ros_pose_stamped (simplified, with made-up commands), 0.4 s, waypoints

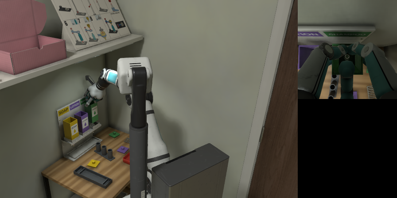R 814 -14 1074, 55 25 -80, -34 -81 -49, 29, tips 0 -12 147, 12 -3 147, 21 28 147, 12 -17 93, -33 -11 147. Camera -601 530 1802, 74 -51 -43, -56 -83 2
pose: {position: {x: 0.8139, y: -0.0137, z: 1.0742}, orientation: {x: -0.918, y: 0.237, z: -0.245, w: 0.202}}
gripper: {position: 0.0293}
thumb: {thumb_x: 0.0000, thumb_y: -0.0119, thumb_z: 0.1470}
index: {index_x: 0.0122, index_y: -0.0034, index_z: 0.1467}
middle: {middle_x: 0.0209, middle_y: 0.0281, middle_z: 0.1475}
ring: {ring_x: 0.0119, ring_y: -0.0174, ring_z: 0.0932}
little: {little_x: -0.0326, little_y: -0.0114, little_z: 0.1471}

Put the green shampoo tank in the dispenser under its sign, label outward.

pose: {position: {x: 0.8135, y: -0.0131, z: 1.0645}, orientation: {x: -0.918, y: 0.237, z: -0.247, w: 0.202}}
gripper: {position: 0.0147}
thumb: {thumb_x: 0.0000, thumb_y: -0.0124, thumb_z: 0.1469}
index: {index_x: 0.0116, index_y: -0.0035, index_z: 0.1465}
middle: {middle_x: 0.0089, middle_y: 0.0176, middle_z: 0.1418}
ring: {ring_x: 0.0123, ring_y: -0.0173, ring_z: 0.0935}
little: {little_x: -0.0181, little_y: -0.0032, little_z: 0.1411}
